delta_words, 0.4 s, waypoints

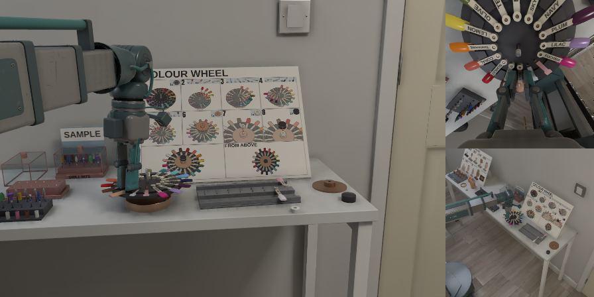R -192 259 753, -7 99 -8, 80 0 -60, 13. Base. Camera 323, 0 25 97, 100 1 0

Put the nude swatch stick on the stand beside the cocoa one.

R right 5 up 20 tipaway 0 open 1 B500500500
